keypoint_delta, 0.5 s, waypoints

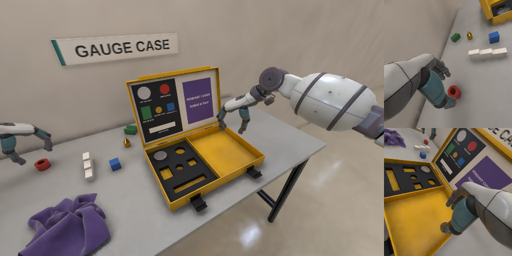R 176 409 592, 1 100 0, -90 1 43, 55, tips 22 20 153, 30 96 154, 6 96 154. L -630 456 482, 0 100 0, -45 0 -89, 68, tips 21 -14 153, 34 -102 155, 9 -102 155. Base. Head 0 35. Camera 541, 0 57 82, 100 0 0

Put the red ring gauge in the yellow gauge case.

R500501501503500498495500502t500500500i500500500m500500500 L494547504507500514493499486t500493500i499506500m500506500
